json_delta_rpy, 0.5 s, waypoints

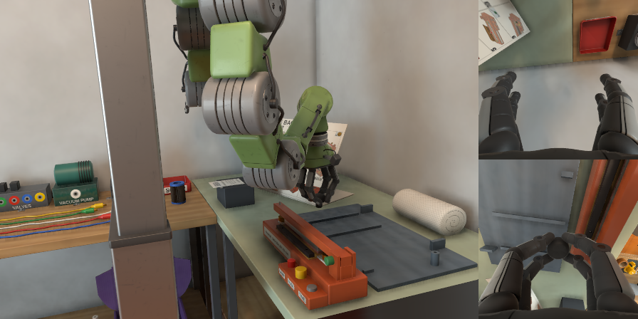R 352 99 123, 5 4 -100, -98 -19 -6, 10, tips 19 -13 146, 18 13 145, -18 14 145, -18 -15 146. L 185 770 329, 5 25 -97, -99 12 -1, 126, tips 18 74 147, 18 -74 147, -18 -74 147, -18 74 147. Base. Camera -116 -852 472, 25 94 -22, 96 -27 -6

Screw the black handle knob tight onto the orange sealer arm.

{"right": {"position": {"x": -88.5, "y": 61.3, "z": 28.1}, "rotation": {"roll": -2.0, "pitch": 2.6, "yaw": 14.1}, "grip": 0.00, "thumb": {"thumb_x": -0.5, "thumb_y": 8.4, "thumb_z": -3.4}, "index": {"index_x": 0.0, "index_y": -12.7, "index_z": -5.3}, "middle": {"middle_x": 0.0, "middle_y": -12.8, "middle_z": -5.1}, "ring": {"ring_x": 0.0, "ring_y": 13.0, "ring_z": -5.2}}, "left": {"position": {"x": -0.2, "y": 0.0, "z": 0.0}}, "base": {"forward": 0.2, "left": -0.1, "turn_left": 0.0}}
